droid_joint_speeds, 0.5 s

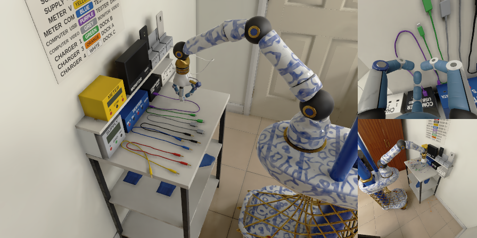R joints 23 47 22 76 -19 60 -39, 612 -92 894, 0 0 -100, 76 65 0, 16, tips 0 -16 133, 13 8 132, -14 8 133. Torso joints 513. Base. Camera 180 912 1749, 31 -67 -67, -92 -38 -4

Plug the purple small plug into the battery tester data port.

[-0.01, 0.02, -0.02, 0.08, -0.02, -0.11, 0.04, 0.89, 0.000, 0.000, 0.000, 0.000, 0.000, 0.000, 0.000, 0.000, 0.000, 0.000, 0.000, 0.000, 0.000]
